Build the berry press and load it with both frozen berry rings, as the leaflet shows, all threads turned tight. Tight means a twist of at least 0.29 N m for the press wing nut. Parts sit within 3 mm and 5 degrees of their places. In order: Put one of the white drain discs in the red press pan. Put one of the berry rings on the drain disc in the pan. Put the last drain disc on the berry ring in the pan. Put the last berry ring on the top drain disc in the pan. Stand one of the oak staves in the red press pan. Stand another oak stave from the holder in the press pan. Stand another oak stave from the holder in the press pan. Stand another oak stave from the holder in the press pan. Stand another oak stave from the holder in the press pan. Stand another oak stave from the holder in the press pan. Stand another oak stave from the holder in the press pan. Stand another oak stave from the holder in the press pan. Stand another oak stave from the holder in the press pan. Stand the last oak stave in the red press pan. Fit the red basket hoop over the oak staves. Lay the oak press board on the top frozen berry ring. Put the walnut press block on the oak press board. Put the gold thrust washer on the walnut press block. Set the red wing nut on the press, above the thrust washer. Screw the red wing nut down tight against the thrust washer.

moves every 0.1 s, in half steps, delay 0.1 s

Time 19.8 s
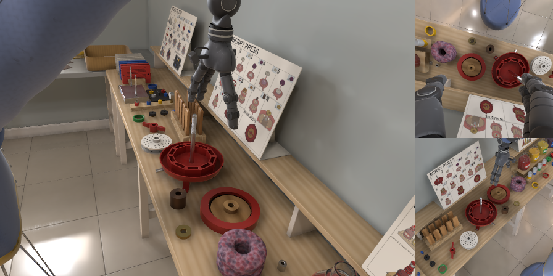C530 R510581432499600500446500584152t500408677i515590678m485590678e490478323

R496498502
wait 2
Re506500499
hold
R497498499e511496500
Re513494499
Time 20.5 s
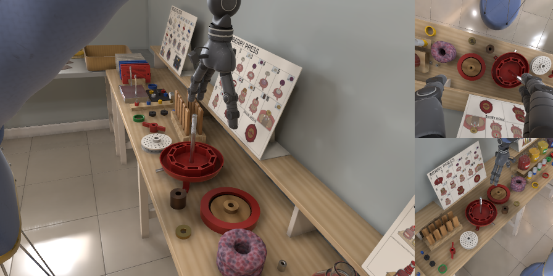C530 R510581432499600500446500584152t500408677i515590678m485590678e491477323

Re513490501
Re513492501
R496498502e513490501
Re513490501
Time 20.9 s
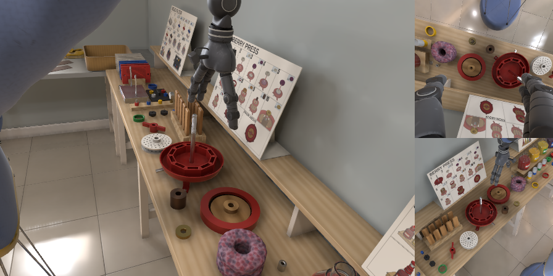C530 R510581431499600500446500584152t500408677i515590678m485590678e493475323

Re516488502
Re518486501
Re519484503
Re519484503
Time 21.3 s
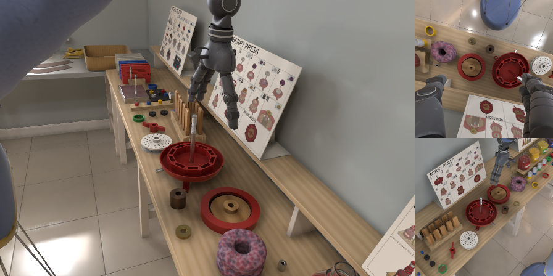C530 R510581432499600500446500584152t500408677i515590678m485590678e495471324

Re519482503
Re519482503
Re519482503
Re521484502
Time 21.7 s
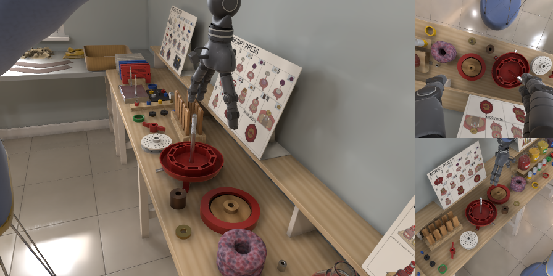C530 R510582432499600500446500584152t500408677i515590678m485590678e498467325

Re521484504
Re520482504
Re520482504
Re520482504
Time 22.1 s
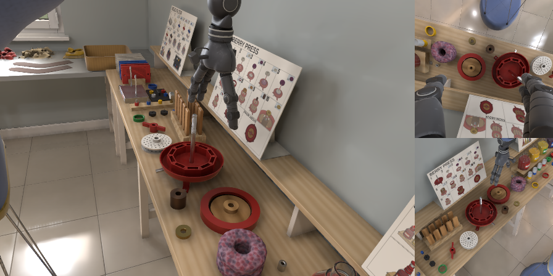C530 R510582432499600500446500584152t500408677i515590678m485590678e502462326

Re518482505
Re518484505
Re518484505
Re518484505
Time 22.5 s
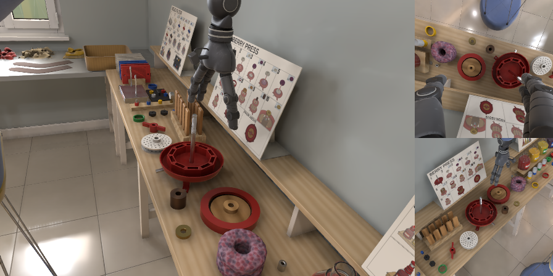C530 R510582432499600500446500584152t500408677i515590678m485590678e505457328

R496496500e518484505
Re516484506
Re516484506
Re517486508
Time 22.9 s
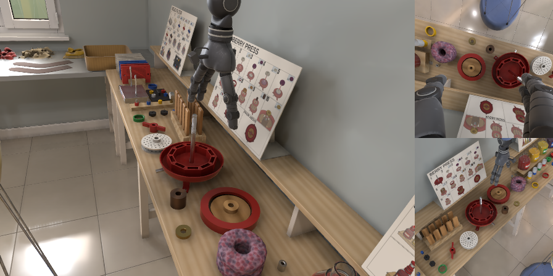C530 R510582432499600500446500584152t500408677i515590678m485590678e508452330

Re517486508
Re517484508
Re517484508
Re517484508
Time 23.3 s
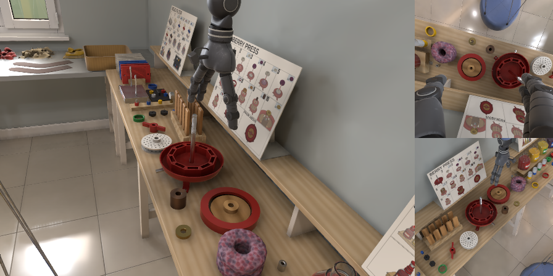C530 R510582432499600500446500584152t500408677i515590678m485590678e511448332

Re515484509
Re514486507
R496496500e511490506
Re511494504
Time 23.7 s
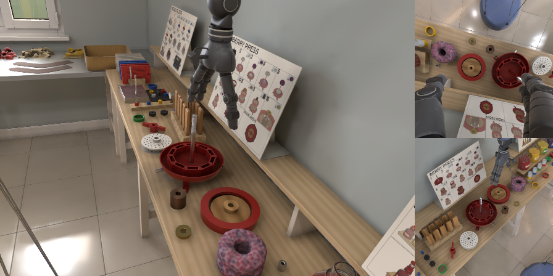C530 R510582432499600500446500584152t500408677i515590678m485590678e514444335

R496494502e510494502
Re508496503
Re507498501
hold
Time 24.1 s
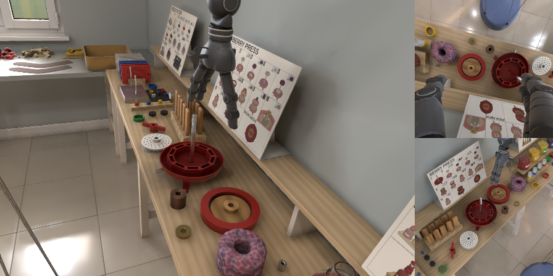C530 R510581432499600500446500584152t500408677i515590678m485590678e516441336

Re504498500
hold
hold
hold
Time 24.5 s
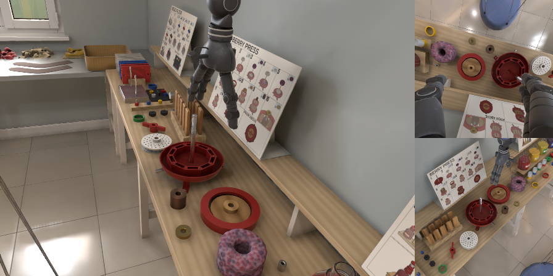C530 R510581432499600500446500584152t500408677i515590678m485590678e516440337

hold
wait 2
B499504500
B498514499
B496526498
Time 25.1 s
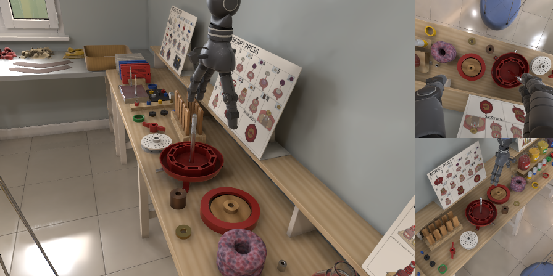C530 R510581432499600500446499584152t500408677i515590678m485590678e516440337

B494537498
B492547498
B491555497
B490562496
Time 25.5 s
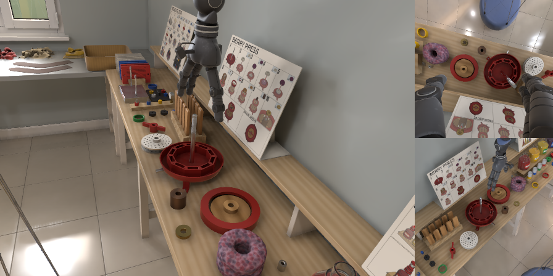C530 R499581443499600500446500584152t500408677i515590678m485590678e506440348

B489563496
B489562497
B490560497
B491555497
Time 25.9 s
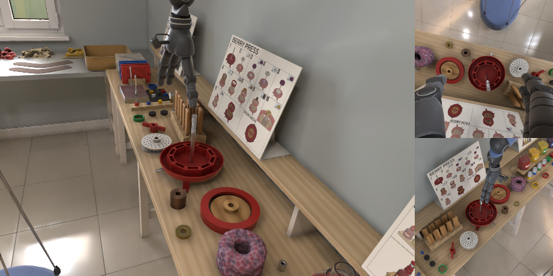C530 R484581459500600500447500585152t500408677i515590678m485590678e487440366

B492547498
B494538499
B496526499
B498513499
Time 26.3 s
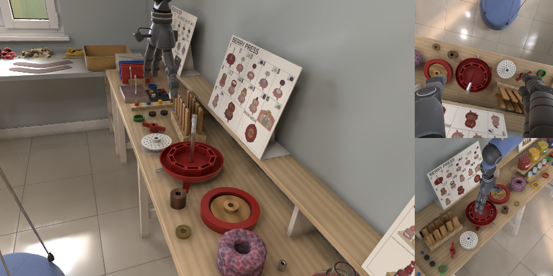C530 R470581475500600500448500585152t500408677i515590678m485590678e474441380

hold
hold
hold
hold
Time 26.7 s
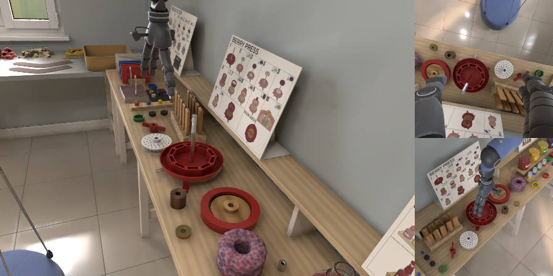C530 R468582477499600500448499585152t500408677i515590678m485590678e471441382

hold
hold
hold
hold
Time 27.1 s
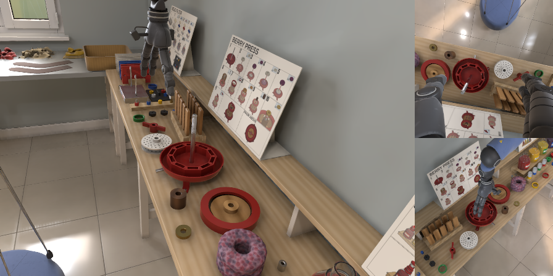C530 R467581478500600500448500585152t500408677i515590678m485590678e471440383

hold
hold
hold
hold
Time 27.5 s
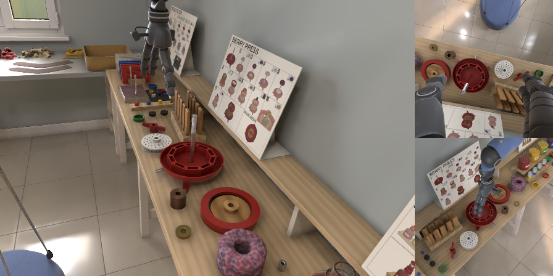C530 R467581478499600500448500585152t500408677i515590678m485590678e471440382

hold
hold
hold
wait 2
R493508518506502493500t500506500i500494500m500494500e515530495
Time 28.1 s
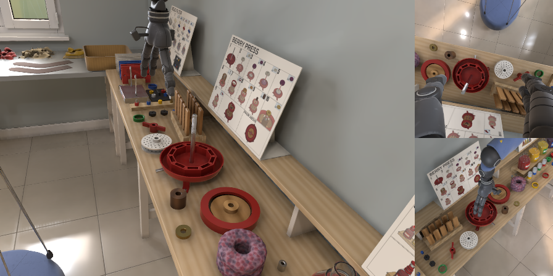C530 R467581478499600500448500585152t500408677i515590678m485590678e471440382

R490524537512502488500t500512500i500488500m500488500e526556495
R490552551515502485500t500511500i500489500m500489500e529566516
R490572557517504484500t500510499i500490499m500490499e526562534
R488580562517504484500t500507499i500490499m500490499e525560546
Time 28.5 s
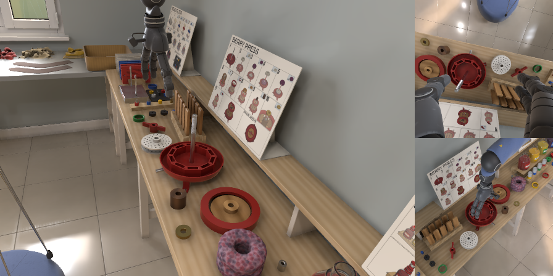C530 R466587484506600507449497586138t500419677i515579679m485579679e475449384

R487582560517504484500t500506500i500489500m500489500e523566551
R488584558517502484500t500506500i500488500m500488500e521572552
R488586556517502484500t500507500i500487500m500487500e519576553
R490588555518502486500t500508500i500488500m500488500e517580552
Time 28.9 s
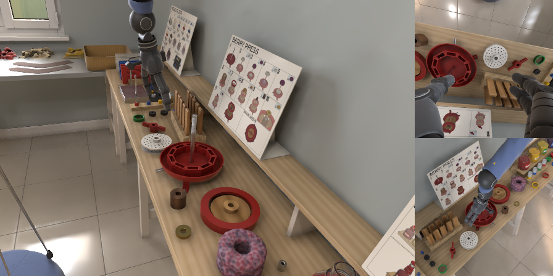C530 R465605497517597517451494587118t500427677i515567678m485567678e480462397

R491590552516502486500t500508500i500488500m500488500e514584551
R489590549515504485500t500508500i500488500m500488500e512592552
R490592546517504484500t500509500i500488496m500488496e510596546
R490594537517502484500t500509500i500488491m500488491e507594534
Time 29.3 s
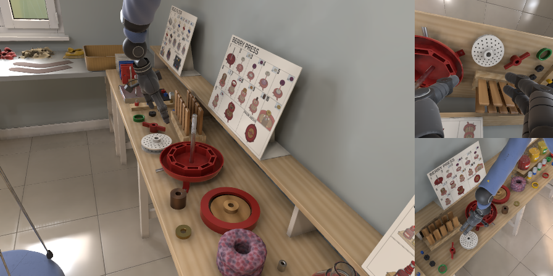C530 R464625509527593526452489587093t500436677i515552678m485552678e482478410

R493592527515502485500t500510500i500487484m500487484e504598524
R493576514513502490500t500509500i500488486m500488486e508598494
R495554504t500511494i500496493m500496493e510588469
R497528499t500512489i500497497m500497497e506558469
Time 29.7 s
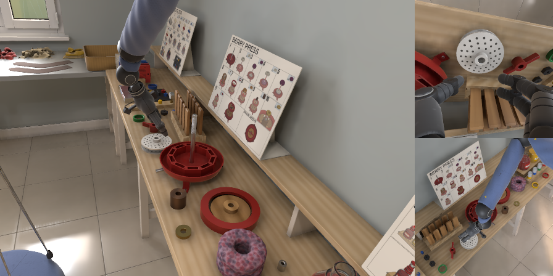C530 R463644516536587534453485587065t500448677i515535663m485535663e483498416

R497508499501500497500t500512485
Rt500511488i500501499m500501499
Rt500507498i500496498m500496498
Rt500497502i500499499m500499499
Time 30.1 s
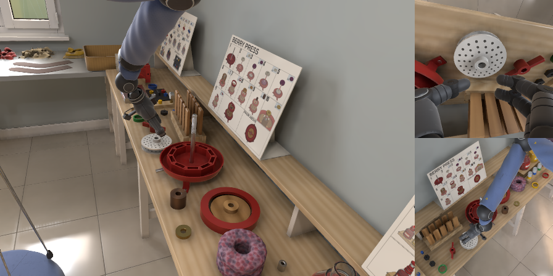C530 R463648515537586535453485587047t500463662i515533661m485533661e484504414

Rt500500498
Rt500502495
Rt500504497i500497499m500497499
Rt500508498i500493498m500493498
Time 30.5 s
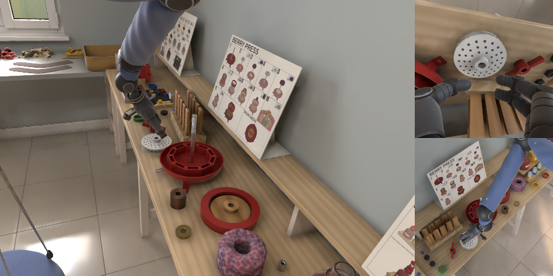C530 R463648515537586536453485587044t500465660i515531660m485531660e484505414

Rt500502499i500499500m500499500
R496496502t500499499i500503501m500503501
R495494502t500497500
hold
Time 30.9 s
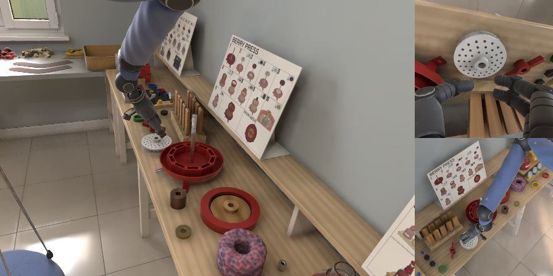C530 R463648515537586536453485587036t500470658i515528659m485528659e484504414

hold
R497516499e506534480
R497532497e506564464
R498540495500500500500e502562471
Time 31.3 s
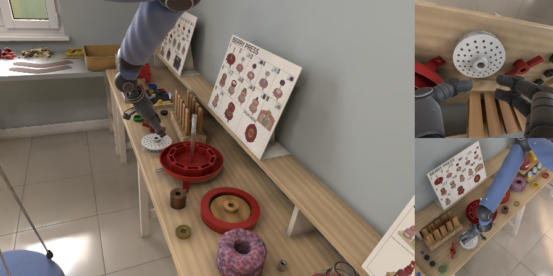C530 R462648516537586536453485587042t500467659i515532660m485532660e484507413

R497536499e501556473
R496532502e498556475
R496524502e498546477
R497512499
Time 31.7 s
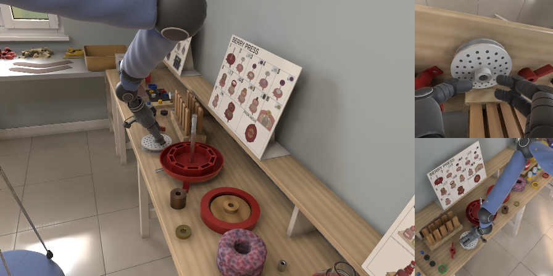C530 R462657515537586535453485587042t500467659i515532660m485532660e484520408

R497502499
hold
hold
hold
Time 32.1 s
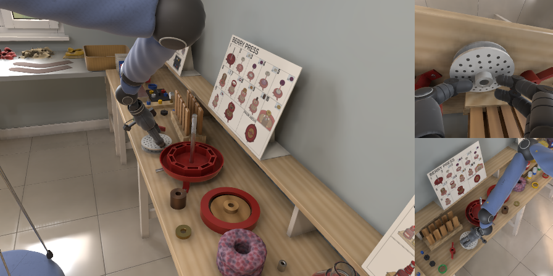C530 R462659515537586536453485587042t500467659i515532660m485532660e484522406

Rt500507500i500492500m500492500
Ri500488500m500488500
hold
Rt500503500i500495500m500495500
Rt500498500i500500499m500501500
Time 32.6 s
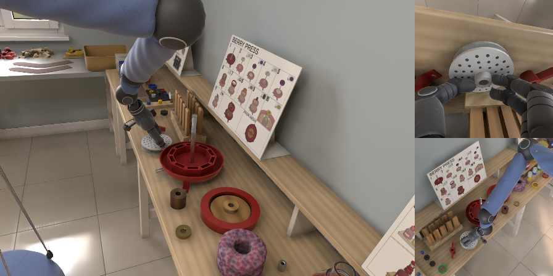C530 R462659515537586536453484587026t500473659i515522660m485521660e484522406

Rt500500498i500499499m500500499
Rt500503497i500497498m500498498
Ri500496498m500496498
Rt500506498i500494498m500495499
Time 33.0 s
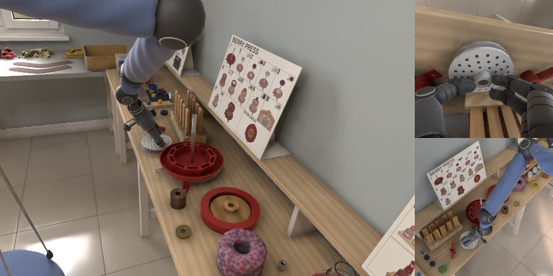C530 R462659515537586536453484587025t500474657i515522660m485520659e484522406

Rt500505499
Ri500494499
Rt500505499i500493498m500498500
Ri500492498m500498500
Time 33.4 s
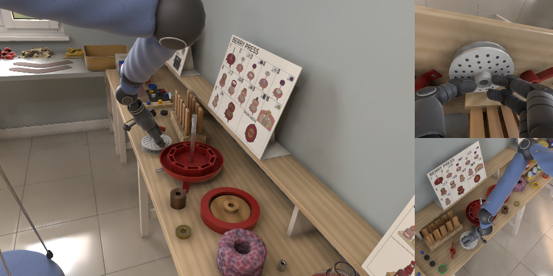C530 R462659515537586536453484587022t500475658i515522660m485516658e484522406

R498488501t500506498
R498468501
R498448501t500507498i500491497m500498500
R499436498e506460489
